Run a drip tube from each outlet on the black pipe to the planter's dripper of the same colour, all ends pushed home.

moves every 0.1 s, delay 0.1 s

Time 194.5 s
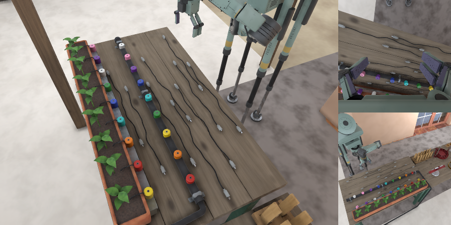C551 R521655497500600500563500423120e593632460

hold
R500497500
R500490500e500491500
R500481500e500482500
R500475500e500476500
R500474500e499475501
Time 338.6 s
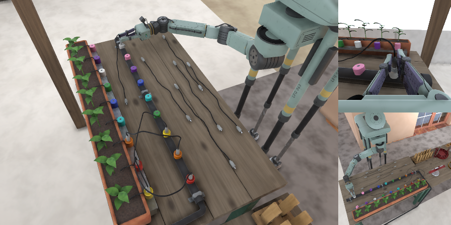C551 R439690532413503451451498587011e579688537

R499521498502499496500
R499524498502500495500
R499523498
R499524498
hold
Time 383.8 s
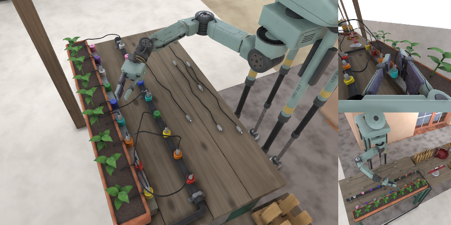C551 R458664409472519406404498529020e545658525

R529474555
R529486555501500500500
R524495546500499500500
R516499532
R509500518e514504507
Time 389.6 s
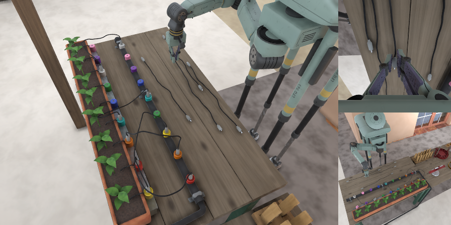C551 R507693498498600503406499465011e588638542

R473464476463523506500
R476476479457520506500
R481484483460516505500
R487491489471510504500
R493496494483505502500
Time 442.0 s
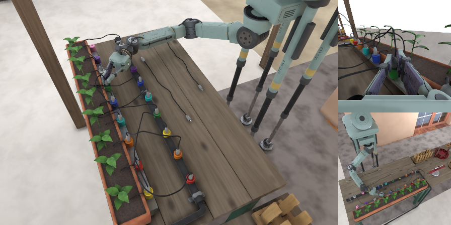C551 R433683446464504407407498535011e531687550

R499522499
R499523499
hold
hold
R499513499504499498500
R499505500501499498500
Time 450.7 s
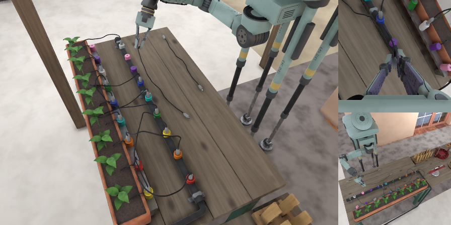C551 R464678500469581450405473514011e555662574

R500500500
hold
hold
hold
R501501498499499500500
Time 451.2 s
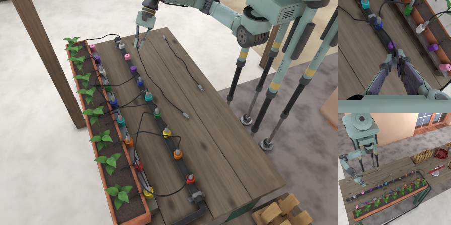C551 R464677500468578446405473517011e556664575

R502503492496498500500e501505500
R504507482491496500500e503505501
R506509473484494499500e507505503
R506509467477495499500e510508504
R504505467472498498500e511510504
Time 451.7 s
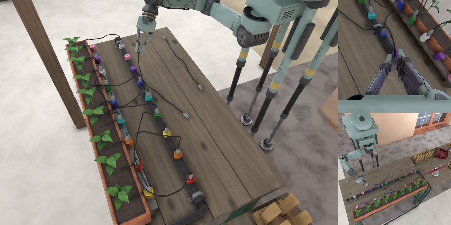C551 R465680494471571436404475516011e557666575

R500501472469503498500e517514506
R495499481467508499500e518517505
R490500491469513500500e522522505
R487503500473516501500e522526503
R485507506476517502500e521529501
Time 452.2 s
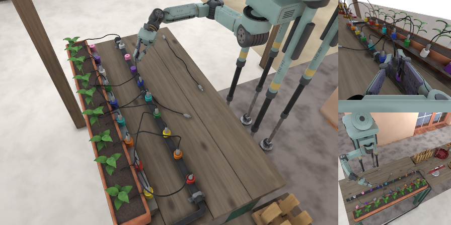C551 R464681481463526411407491535011e565673577

R486509509481515503500e517530498
R490508508488510502500e511526496
R495504504494505501500e506515497
R498502502e503506499
R500500501500501500500e501500500
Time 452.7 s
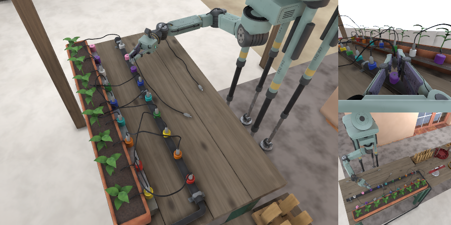C551 R458684485447503416415499553011e572686577

R500500500e500500500
Re501499501
hold
hold
hold
R500505500
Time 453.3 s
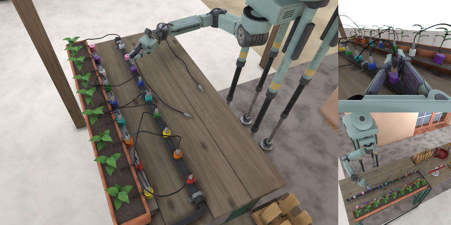C551 R458684485446504416416499554011e572686577

R500509500
R500511500
R500510500
R500510500
R500509500501500500500
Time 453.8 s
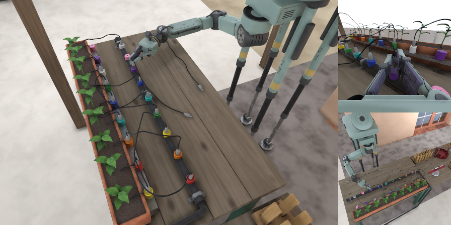C551 R458688485446503416416499554011e573689576

R499510500502500499500
R499514499503500498500
R499517499
R499520499503500497500
R498521499
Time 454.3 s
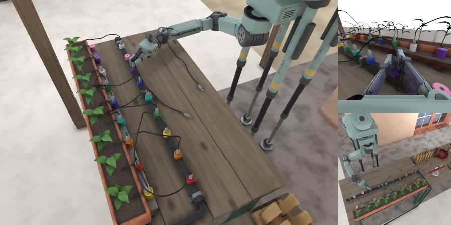C551 R458691485446504416416498554011e573690575

R498519499504499497500
hold
hold
R499511499502500498500
R499505500500500499500
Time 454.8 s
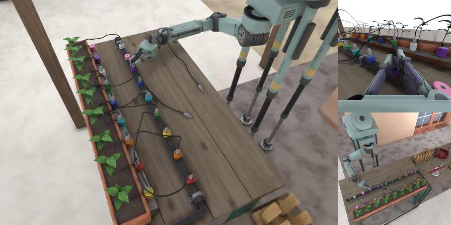C551 R458692485446504416416498554011e573691575

R499501500
R500498500
R500497500
R500497500500500500500
hold
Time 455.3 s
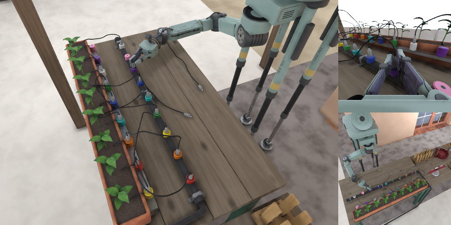C551 R458692485446504416416498554011e573691575

hold
R500500500500500500500
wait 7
R500500500500500500510
hold
hold
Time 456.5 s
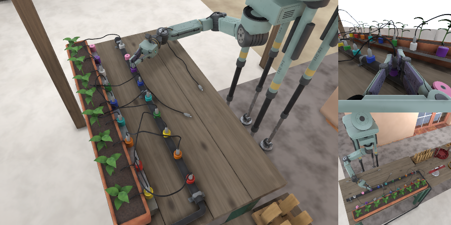C551 R458692485446504416416498554012e573691575

hold
hold
R503500504
R507498511
R513491522498500497500
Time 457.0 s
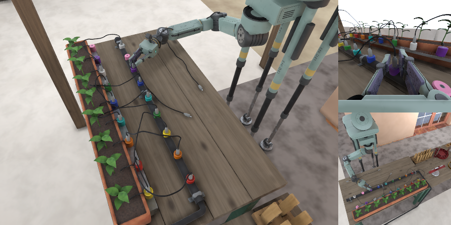C551 R459692486446504416416498554021e574691575

R519481531494500491500
R518473529486501478500
R513468519476501463500
R506463509470502453500
R503459504468502450500e501439510
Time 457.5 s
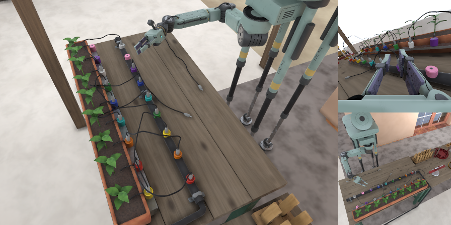C551 R467680498446504416425543550021e584680581

R501453502470502453500
R501447501472502457500
R501453500479502469500
R501466500487501481500
R500482500494500492500
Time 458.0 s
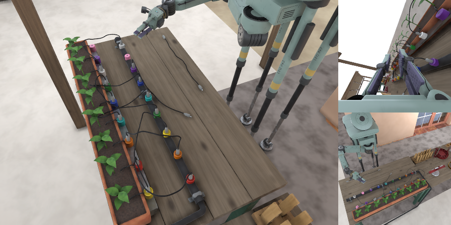C551 R467656498446504416478596519021e584650583

hold
hold
hold
hold
hold
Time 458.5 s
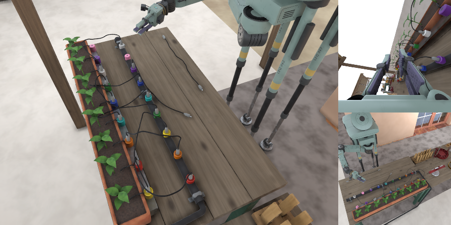C551 R467653498446504416482597516021e584646583

R500500499
R501500494500498498500
R504502486500495497500
R506503476500492495500e487498498
R510505467500490493500e482501497
R514507460501487490500e476499495
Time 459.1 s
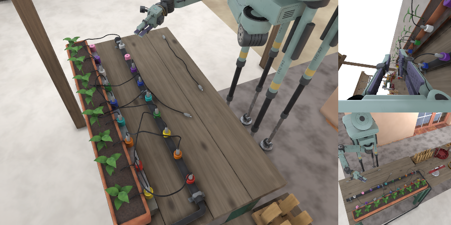C551 R469654493452506413485598515021e581645582

R518509454502484488500e471498493
R523512448504482486500e466496490
R529515444506480484500e462496487
R534518443509479482500e459495484
R537522445512480480500e457497481
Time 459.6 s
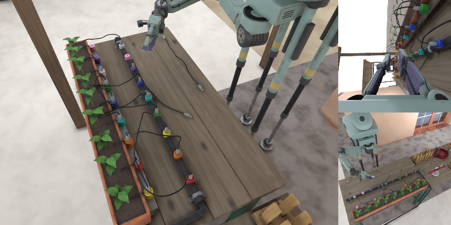C551 R479659469481518404503598518021e566644578

R541525447516480480500e455496477
R543527452520482480500e455495473
R543529458524484481500e455495469
R542531463527486483500e455495465
R539531468530490486500e457496462
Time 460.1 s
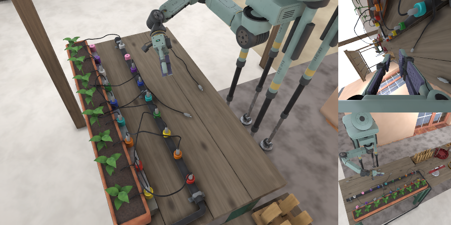C551 R500672443523545414524583550021e543642565

R535530473532493489500e459495458
R530528478532496493500e463493456
R524526481531499497500e466494454
R519523483531503501500e470495454
R514519484528505505500e474496454
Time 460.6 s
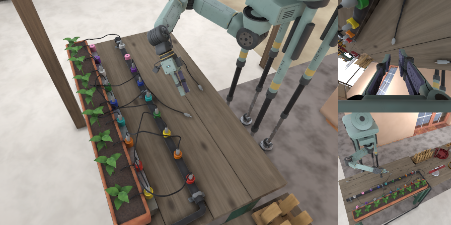C551 R517687430542577452528540587021e523640544

R510515485525507508500e478496455
R507511485522508510500e482495457
R504508486518509511500e486496460
R502504485515510512500e488498462
R501502486511510512500e492496467
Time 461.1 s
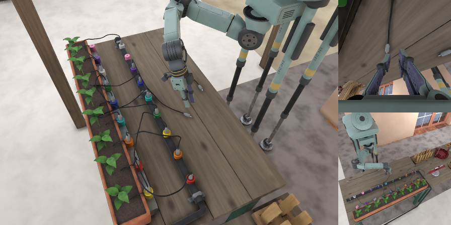C551 R521694423528594482535507593021e512638522

R501501487508508511500e494497471
R501500489506507510500e496497476
R500499490504506508500e497499481
R500499493503505505500e498499487
R500499496502502503500e498501492
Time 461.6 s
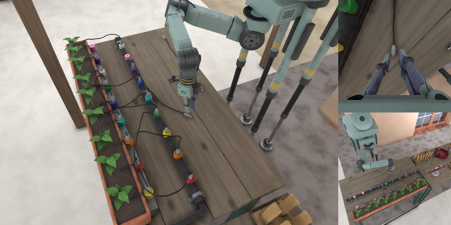C551 R522695416506600496549500587021e509637508

Re499500497
hold
hold
R499503502
R496506503
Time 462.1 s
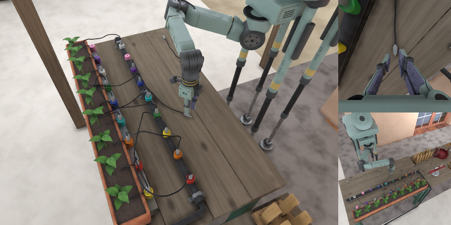C551 R522695415504600498551500586021e509637505

R493512506
R491516506
R493520505499500500500
R496521503
R498517502
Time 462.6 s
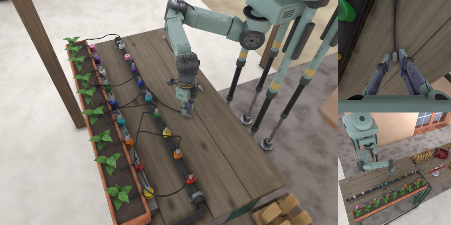C551 R519701417504600498551500586021e509640508

R500509501
R500504500
R500502500
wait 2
R500502500500500500479
hold
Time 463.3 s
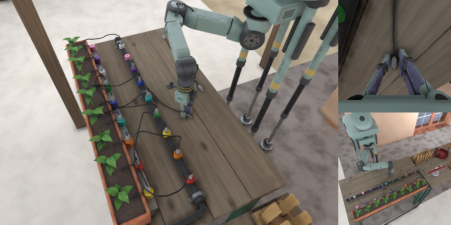C551 R518706417504600497551500586021e508643509

hold
hold
R499501499
hold
hold
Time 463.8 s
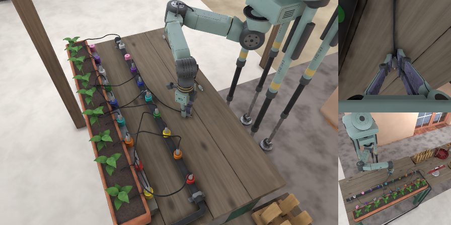C551 R518706418504600498551500586012e508643509

hold
hold
hold
R499497501
R499489503
